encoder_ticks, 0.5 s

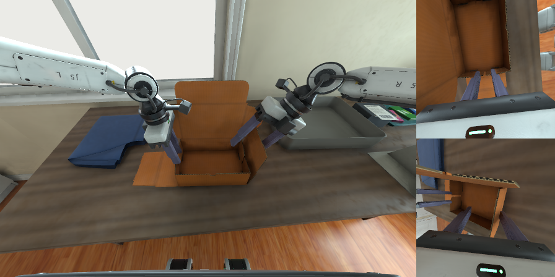R joints 109 52 -113 106 -57 58 -139, 446 -125 922, -1 51 -86, 2 -86 -51, 84. L joints 118 31 -124 105 -66 60 -26, 436 108 883, -1 -14 -99, -100 -4 1, 32. Torso joints 308. Base. Head 0 47. Camera 148 0 1277, 68 0 -73, 0 -100 0
3293,2635,763,3249,1397,2706,465,84,3388,2398,637,3248,1299,2729,1747,32,308,0,0,2048,2047,2582

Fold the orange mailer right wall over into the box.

3317,2560,753,3246,1360,2716,550,80,3382,2397,630,3249,1284,2715,1750,32,307,0,0,2048,2046,2581
